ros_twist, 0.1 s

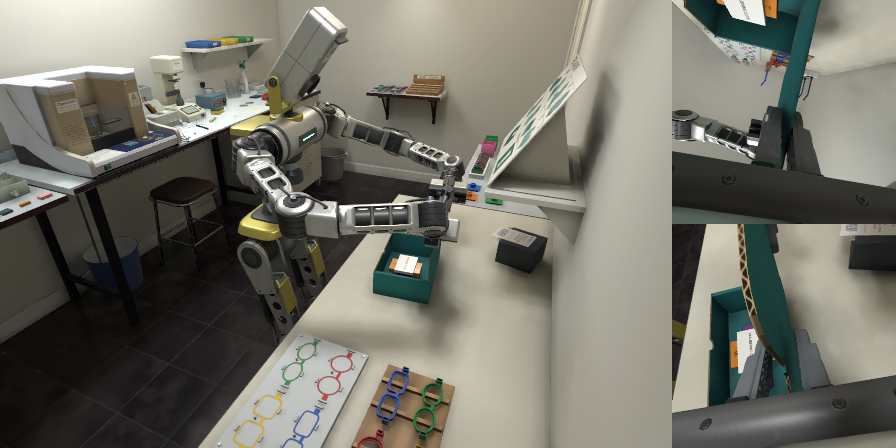R 552 -153 198, -5 76 -65, 100 6 0, 24. L 539 8 183, 5 -94 -34, 100 5 0, 7. Base. Camera 693 -1082 736, -36 80 -48, 91 41 -2

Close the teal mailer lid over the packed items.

right_twist: {linear: {x: 0.000, y: 0.000, z: 0.000}, angular: {x: 0.00, y: 0.00, z: 0.00}}
right_gripper: {position: 0.025}
left_twist: {linear: {x: 0.004, y: 0.000, z: 0.000}, angular: {x: 0.00, y: 0.00, z: 0.00}}
left_gripper: {position: 0.000}
cmd_vel: {linear: {x: 0.000, y: 0.000}, angular: {z: 0.00}}
